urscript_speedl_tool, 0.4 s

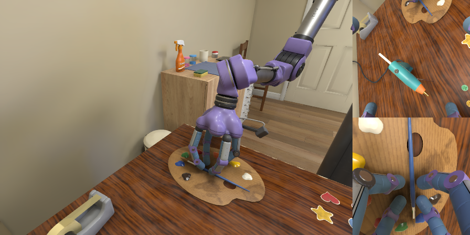R 92 387 392, -20 95 -25, -97 -23 -9, 32, tips 0 -27 177, 25 0 178, 0 25 177, -26 0 178. L 321 257 117, -71 57 41, 50 1 86, 195, tips 0 110 179, 110 0 179, 0 -110 179, -110 0 179. Camera 415, -1 49 87, 100 2 0

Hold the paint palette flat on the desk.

speedl(in_tool([0.010, 0.013, -0.055, -0.02, 0.00, 0.00]), a=5) # right
rq_move(208) # right
set_thumb([0.000, -0.009, 0.005]) # right
set_index([0.019, 0.000, 0.008]) # right
set_middle([0.000, 0.021, 0.008]) # right
set_ring([-0.019, 0.000, 0.009]) # right
speedl(in_tool([0.000, 0.000, 0.000, 0.00, 0.00, 0.00]), a=5) # left
rq_move(0) # left
set_thumb([0.000, 0.000, 0.000]) # left
set_index([0.000, 0.000, 0.000]) # left
set_middle([0.000, 0.000, 0.000]) # left
set_ring([0.000, 0.000, 0.000]) # left
